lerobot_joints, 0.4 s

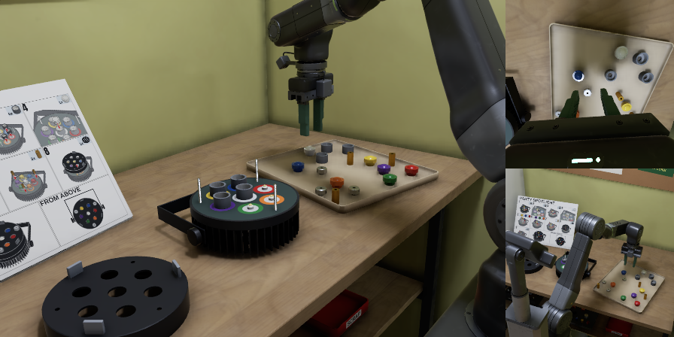R joints 16 41 66 0 73 -15, 593 -220 110, 0 0 -100, -1 -100 0, 40. Torso joints 401. Base. Camera -49 677 414, 64 -69 -34, -74 -67 -4
{"j1.pos": 15.9, "j2.pos": 40.9, "j3.pos": 66.5, "j4.pos": 0.0, "j5.pos": 72.8, "j6.pos": -15.3, "grip.pos": 37, "t1.pos": 401.5, "forward.pos": 0.0, "left.pos": 0.0, "turn_left.pos": 0.0}

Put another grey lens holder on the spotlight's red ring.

{"j1.pos": 20.7, "j2.pos": 46.7, "j3.pos": 61.5, "j4.pos": 0.2, "j5.pos": 71.5, "j6.pos": -20.8, "grip.pos": 37, "t1.pos": 401.5, "forward.pos": 0.0, "left.pos": 0.2, "turn_left.pos": 0.0}
